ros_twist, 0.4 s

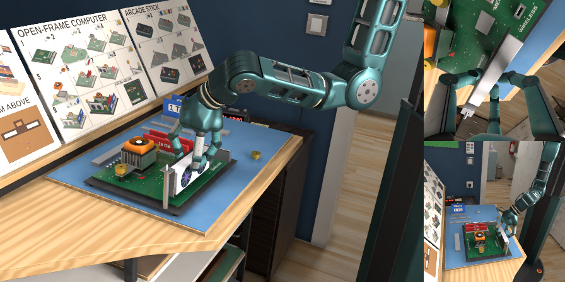R 438 39 96, 8 -5 -100, -86 50 -10, 25, tips 0 -32 153, 13 7 148, -13 8 148. Base. Camera 479 946 563, -8 -91 -41, -100 5 7

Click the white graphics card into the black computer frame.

twist: {linear: {x: 0.002, y: -0.001, z: -0.011}, angular: {x: 0.00, y: 0.00, z: 0.00}}
gripper: {position: 0.010}
thumb: {thumb_x: 0.000, thumb_y: 0.000, thumb_z: 0.000}
index: {index_x: 0.000, index_y: -0.002, index_z: -0.003}
middle: {middle_x: 0.003, middle_y: -0.003, middle_z: 0.000}
cmd_vel: {linear: {x: 0.000, y: 0.000}, angular: {z: 0.000}}
